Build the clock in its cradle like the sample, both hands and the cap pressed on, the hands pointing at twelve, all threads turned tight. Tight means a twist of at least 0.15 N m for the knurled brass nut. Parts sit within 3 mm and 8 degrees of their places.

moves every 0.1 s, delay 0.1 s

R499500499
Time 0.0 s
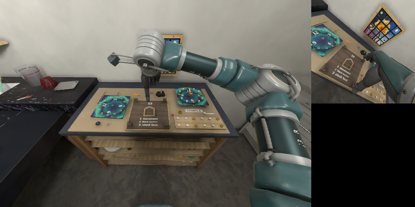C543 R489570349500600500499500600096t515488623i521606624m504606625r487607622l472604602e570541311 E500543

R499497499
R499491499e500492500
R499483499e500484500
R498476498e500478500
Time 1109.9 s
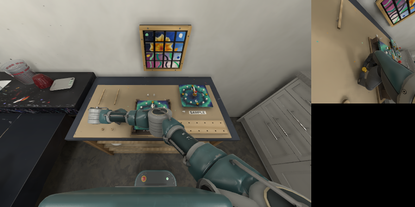C554 R443662333516598490552500585006t518531606i518560607m506543573r490540565l478539559e503598299 E500554

Rt500501499i500498499m500500497r500500497l501501497
Rm500500497r500500497
Rt499500500m500500497r500500497l500500498
Rm500500497l500500498
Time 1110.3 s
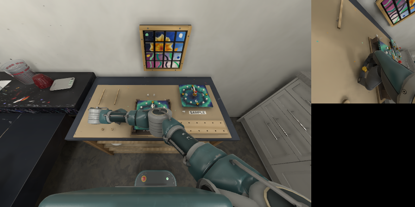C554 R443662333516598490552500585005t518532605i518560607m506543570r490540562l479540556e503598299 E500554

R500499499t500501500i501496499m500500497r500501498
R500497499
R500495499
R501491499
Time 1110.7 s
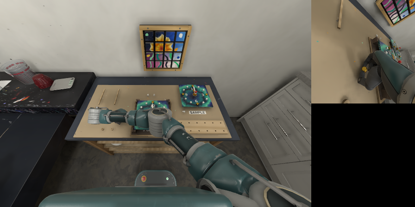C554 R443662333516598490552500585005t518532606i518560608m506544566r491541559l479540554e503598299 E500554

R501487499
R501482499
R500477499t499502499m500501500r499501499l500501499
R500473500
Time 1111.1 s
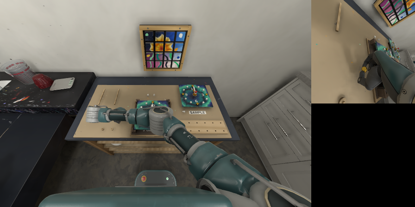C554 R443656333516598490552500585005t518532606i519560608m506544566r490541559l479540554e504596301 E500554

R501471499
R501469499e503485510
R502471499501499501500e505483512
R511480499501496503500e520486516
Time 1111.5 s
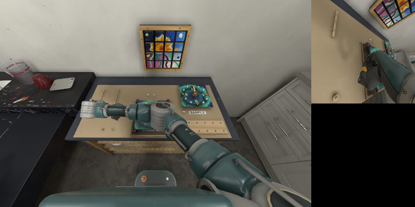C554 R443644333516598490552500585005t517532606i519560608m506544566r490542558l478541553e506591305 E500554

R523492497501492505500e539496517
R534498497501488508500t500502499i500496498e555503517
R539499496502486510500e564504514
R542498495502485510500t501503498i501495497m500500499
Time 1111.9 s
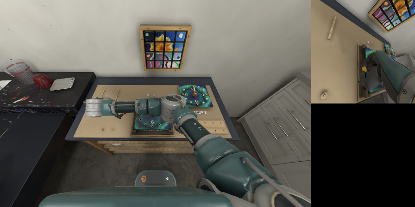C554 R451641332510599493543502590005t517532606i518560608m506544566r490542558l478541553e519590310 E500554

R542498495502484510500i501494497m500500498r500501499l500500499
R541499495502484510500t500504498r500501498
R541499495502484511500t500505498i501493497
R541499495502484511500t500506497m500501499l500501499
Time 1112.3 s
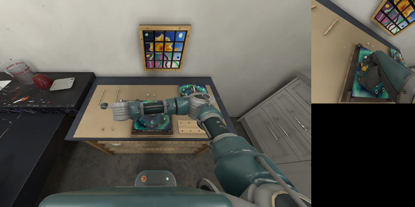C554 R469641331495600497519504598004t518533606i518560608m506544564r490543557l478541552e555591311 E500554

R541499496502484510500i501492496
R541499496502484510500
R541499496502484510500t500504498i501493497
R541501496501484511500i501494497
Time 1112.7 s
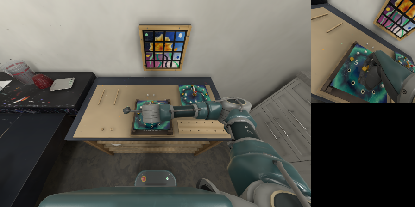C554 R486640330481598497496502600004t518533605i518560608m506545563r490543556l478542551e583587300 E500554

R540505497500484511500t500502499i501495498r500501499
R540508498498484511500e551476458
R540510498497483510500t500501499i501496498e542472462
R540510498497484510500t499502499i501495498e533470468
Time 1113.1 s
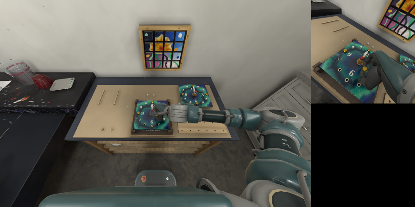C554 R502643329468594490472501596004t518533606i518560608m506545563r490543556l478542551e604579284 E500554

R538511497496484510500i501494497
R530508499497488509500t500503498
R522505501498491507500t500504498i501493496
R517505500498493504500t500505498i501492496e504483499
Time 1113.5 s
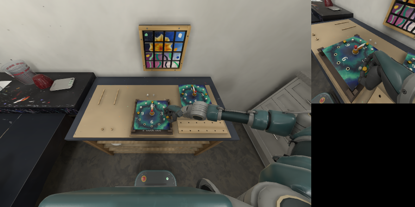C554 R515647328460589479455501589004t518533606i518560608m506545563r490543556l478542551e611570278 E500554

R517505500498493503500t500502499i501494497e504494495
R519506499498492504500t500500499i501496498r500499500
R524508498497490505500m500499501r500499501l501499501
R527508497496488506500m500499502r500499502
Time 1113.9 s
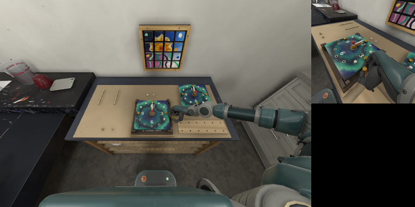C554 R525649328457586471445501583005t518532606i518559608m506545563r490543556l478542551e613569273 E500554

R529508497495487507500l501499501
R530509499495487507500
R527509499495488506500
R523507499496489505500
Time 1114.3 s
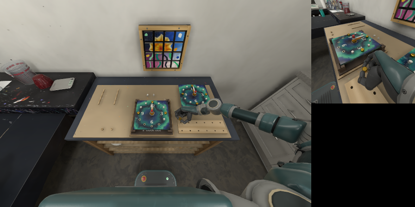C554 R537653327456579457431501572005t518532606i518559608m506544565r490542558l479541552e613576271 E500554

R517505498497492504500l500500501
R511503498498494503500
R506501498
Rt500501500
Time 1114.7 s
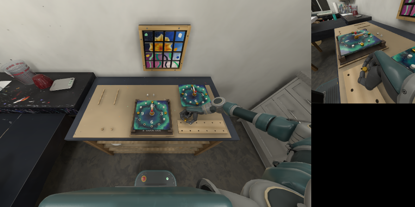C554 R544655326456574449424499564005t518532606i518559608m506544565r490542558l478541553e611579272 E500554

hold
hold
hold
hold
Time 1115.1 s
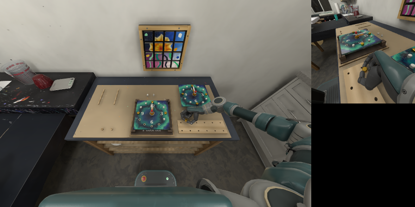C554 R544655326457574449423499564005t518532606i518559608m506544565r490542558l478541553e611578272 E500554

hold
R498500500
hold
R498500499
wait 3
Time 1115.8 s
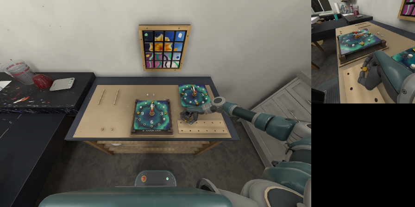C554 R544655326457574449423499564005t518532606i518559608m506544565r490542558l478541553e611579272 E500554

R499500498501500498500
R499501496502500497500
R499501496502500498500
R499502497e500498501
R499503499
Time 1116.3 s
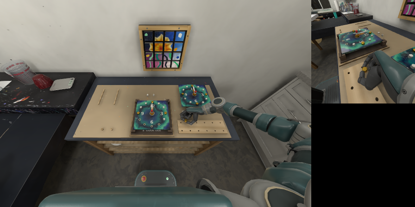C554 R544656326458576451423500564005t518532606i518559608m506544565r490542558l478541553e612578272 E500554

R499504500
R499504499
R499503498
R499502499
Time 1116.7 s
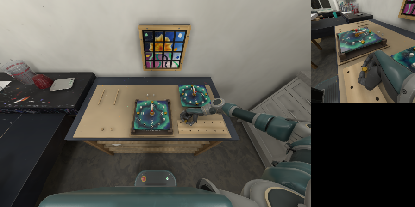C554 R544658325458576450423500564005t518532606i518559608m506544565r490542558l478541553e611578272 E500554

hold
R499501499
R499501499
R499501499
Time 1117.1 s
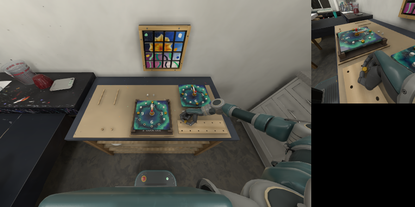C554 R544658325458576450423500564005t518532606i518559608m506544565r490542558l478541553e611579272 E500554

R499501499
R499501499
R499501499
R499501499
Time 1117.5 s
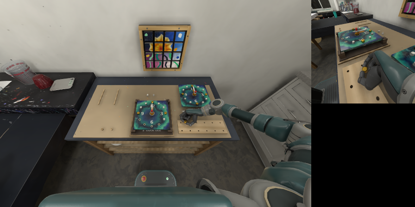C554 R544659325458576451423500564005t518532606i518559608m506544565r490542558l478541553e611579272 E500554

R499502499
Rt499502499i500497499
R500502499
R500499499t499503498
